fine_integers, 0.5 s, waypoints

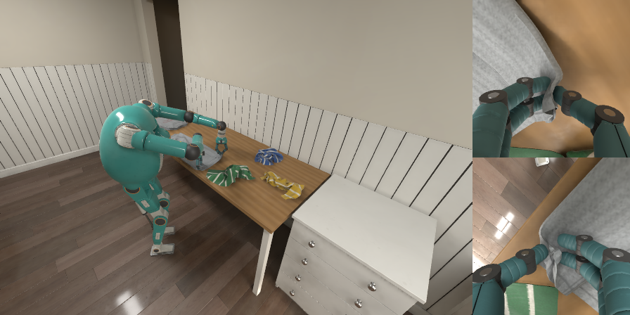R 371 -22 819, -2 -11 -99, 21 97 -11, 10, tips 0 -12 141, 12 15 144, -12 16 144. L 561 111 854, 0 -1 -100, 98 -21 0, 0, tips 0 8 143, 12 -8 144, -12 -8 144. Base. Camera 346 -1262 1666, 21 83 -52, 98 -21 5
37092,-2182,81890,-3320,-31090,1711,977,0,-1159,14108,1152,1497,14401,-1151,1559,14394,56098,11054,85367,24375,19765,-69,0,0,775,14285,1151,-824,14423,-1152,-775,14405,0,0,0

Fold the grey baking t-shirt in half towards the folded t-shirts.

37009,-2246,81575,-3319,-31081,1743,2756,0,-2336,14551,1151,2340,14674,-1151,2299,14669,56099,11054,85307,24377,19771,-74,0,0,-1618,12787,1151,986,13537,-1152,1002,13502,18,15,3
